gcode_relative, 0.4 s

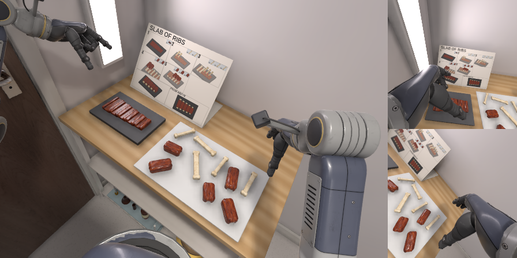R 446 -390 262, 0 0 -100, 100 0 0, 96, tips 15 -12 123, 21 106 124, 4 106 125, -13 107 122, -28 104 102. L 586 159 305, 6 -67 -74, -100 -7 -2, 72, tips 15 12 123, 15 -105 124, 6 -44 79, -10 -40 71, -21 -38 66. Base. Camera 88 -234 669, 66 9 -75, 27 -96 12

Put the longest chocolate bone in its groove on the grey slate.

T1 G91 G1 X0.2 Y1.7 Z0.5
T2 G91 G1 X0.2 Y1.8 Z-0.4
T2 M100 (middle) -0.2 0.4 -2.7
T2 M100 (ring) 0.0 -1.0 -3.8
T2 M100 (little) 0.4 -1.5 -1.5
M100 (base) -0.6 -4.5 -1.4
